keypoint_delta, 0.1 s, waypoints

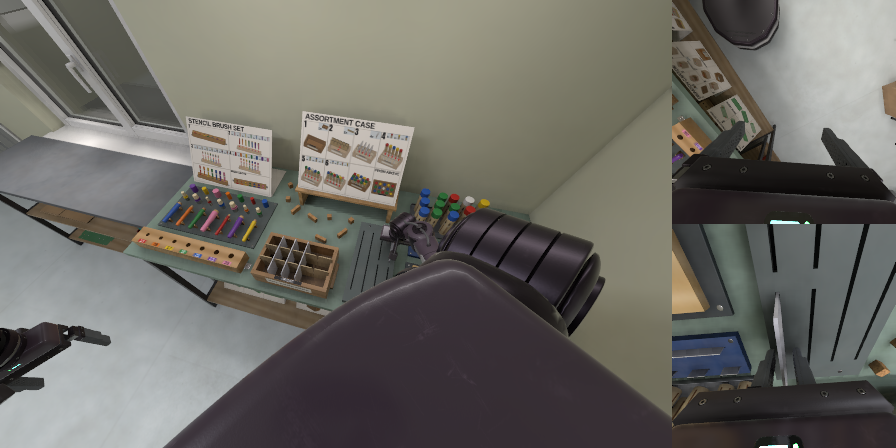R 225 785 473, 7 95 29, -97 0 25, 24. L -556 565 48, 0 100 0, -76 0 -65, 110. Base. Head -41 54. Camera 1633, 0 81 58, 100 0 0

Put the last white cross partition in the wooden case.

R500500501477500504524500493 L500500500499501500499501500 B500500500 E503500
